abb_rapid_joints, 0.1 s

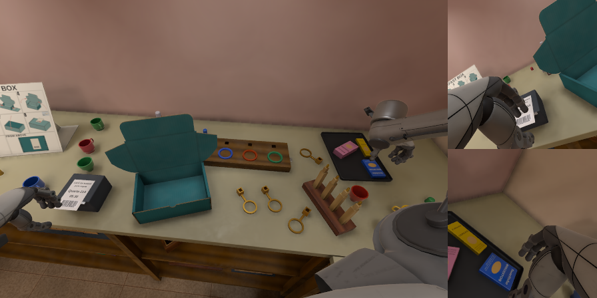R joints 48 101 -95 100 61 -65 140, 375 -777 105, 0 0 -100, -35 -94 0, 62, tips 12 12 134, 25 90 135, 6 90 135, -12 90 132. L joints 23 84 -53 134 20 -41 71, 530 303 169, 15 -13 -98, -95 25 -18, 36, tips 14 -25 134, 25 -76 135, 6 -77 135, -12 -77 131. Torso joints 774. Base. Head -22 46. Camera 128 -31 674, 64 -26 -72, -37 -93 0
T_ROB_R: MoveAbsJ [47.9,100.8,-94.8,100.4,61.1,-64.7,139.6], vmax, fine, tool0;
T_ROB_R: g_MoveTo 61.9;
T_ROB_R: Set_thumb [12.2,11.7,134.3];
T_ROB_R: Set_index [24.8,89.7,135.2];
T_ROB_R: Set_middle [6.1,89.8,135.1];
T_ROB_R: Set_ring [-11.5,90.3,131.6];
T_ROB_L: MoveAbsJ [23.5,84.0,-52.7,134.4,20.2,-40.8,71.5], vmax, fine, tool0;
T_ROB_L: g_MoveTo 35.5;
T_ROB_L: Set_thumb [14.3,-24.8,134.3];
T_ROB_L: Set_index [24.9,-76.2,135.1];
T_ROB_L: Set_middle [6.1,-76.8,134.9];
T_ROB_L: Set_ring [-11.6,-77.3,131.5];
Set_torso [774.4];
Set_base [0.0,0.0,0.0];
Set_head [-22.0,45.9];

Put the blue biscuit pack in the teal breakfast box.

T_ROB_R: MoveAbsJ [50.1,98.8,-98.6,97.2,61.6,-62.7,139.2], vmax, fine, tool0;
T_ROB_R: g_MoveTo 63.0;
T_ROB_R: Set_thumb [12.2,10.7,134.3];
T_ROB_R: Set_index [24.8,89.9,135.2];
T_ROB_R: Set_middle [6.0,90.0,135.1];
T_ROB_R: Set_ring [-11.5,90.4,131.6];
T_ROB_L: MoveAbsJ [23.8,84.0,-52.7,134.5,20.5,-41.0,71.4], vmax, fine, tool0;
T_ROB_L: g_MoveTo 35.6;
T_ROB_L: Set_thumb [14.0,-24.2,133.5];
T_ROB_L: Set_middle [6.1,-77.4,134.7];
Set_torso [772.9];
Set_base [0.0,-0.2,0.0];
